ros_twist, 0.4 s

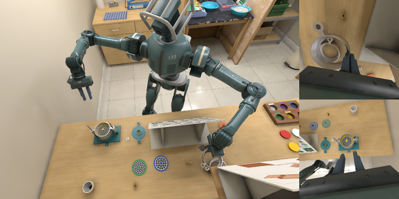R 492 -327 319, 40 29 -87, 60 -80 1, 26. L 445 424 120, -2 0 -100, -90 -44 2, 3. Base. Camera 767 234 983, -49 -27 -83, -40 91 -6

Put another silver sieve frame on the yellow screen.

right_twist: {linear: {x: 0.000, y: 0.000, z: 0.000}, angular: {x: 0.00, y: 0.00, z: 0.00}}
right_gripper: {position: 0.026}
left_twist: {linear: {x: -0.002, y: -0.004, z: 0.001}, angular: {x: 0.00, y: 0.00, z: 0.00}}
left_gripper: {position: 0.000}
cmd_vel: {linear: {x: 0.000, y: 0.000}, angular: {z: -0.002}}
